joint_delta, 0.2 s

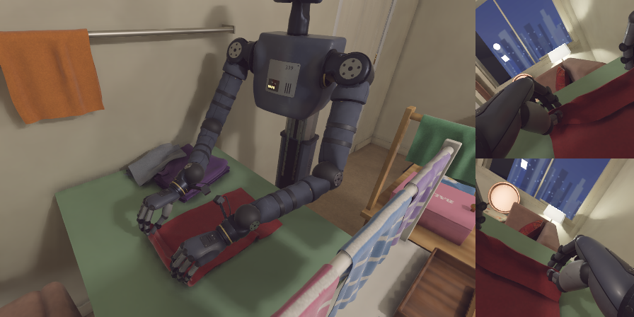R joints 25 9 -41 74 -37 -41 76, 675 -71 850, 54 8 -84, 84 -14 53, 2, tips 16 42 122, 22 59 125, 5 58 125, -13 53 122, -27 55 109. L joints 25 9 -24 68 17 -19 10, 699 96 849, 49 -26 -83, -83 14 -53, 3, tips 17 -41 122, 21 -59 125, 4 -60 125, -12 -55 121, -28 -57 109. Torso joints 770. Base. Camera 918 458 1441, -66 -54 -53, -64 76 3

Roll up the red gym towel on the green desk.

R474503502531456496519498t500508497i500492497m499497499r500500500l500500500 L471504512539486505500497t499494498i500507498m500502499r500499500l500499500 B500500500
